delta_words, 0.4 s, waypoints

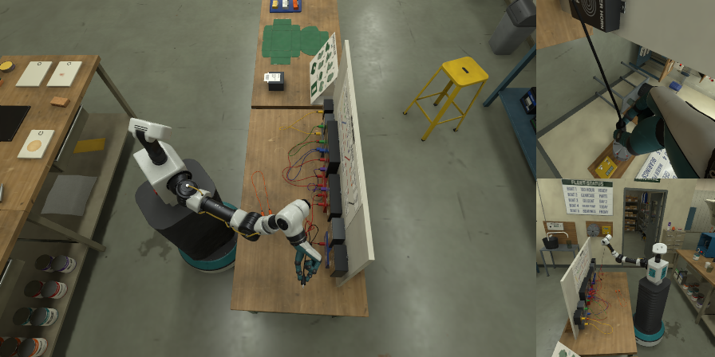R 72 1041 161, -22 46 -86, 92 39 -2, 2, tips 19 36 124, 15 61 126, 6 45 62, -10 43 56, -22 42 51. Base. Camera 1562, -4 88 47, 100 5 0

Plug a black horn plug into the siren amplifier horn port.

R left 8 up 89 near 10 tipaway 3 ccw 28 tipright 11 close 2t498534483i508464480m500500500r500499500l501500501 B500500500
